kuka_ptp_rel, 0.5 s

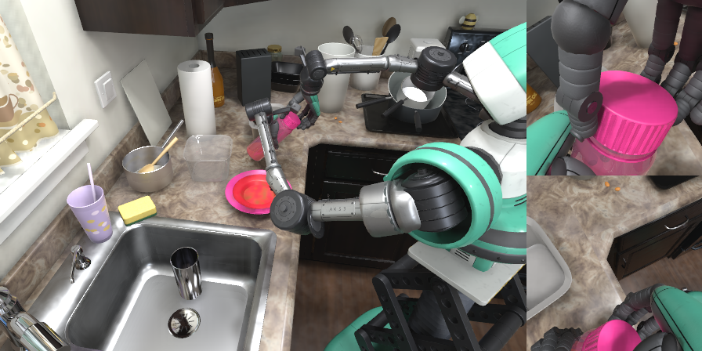R joints 107 -1 -95 61 -95 90 -11, 581 93 1106, 42 47 -78, -5 -84 -54, 51, tips 14 14 124, 21 80 125, 5 82 126, -13 75 121, -27 76 109. L joints 56 29 -33 78 67 -73 -9, 611 125 1021, -5 -22 -98, -79 61 -10, 44, tips 16 -15 124, 21 -71 125, 5 -77 125, -12 -81 122, -27 -77 109. Torso joints 308. Camera -172 760 1669, 63 -47 -62, -59 -81 1

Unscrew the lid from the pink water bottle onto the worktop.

R: PTP_REL {A1 6.41, A2 8.51, A3 -11.57, A4 24.99, A5 -22.93, A6 -14.94, A7 -17.39}
R: GRIP(36.2)
R: SET_thumb({thumb_x 1.0, thumb_y -0.3, thumb_z -0.1})
L: PTP_REL {A1 6.06, A2 -3.28, A3 -2.63, A4 -9.08, A5 2.56, A6 -7.07, A7 -7.66}
L: GRIP(28.7)
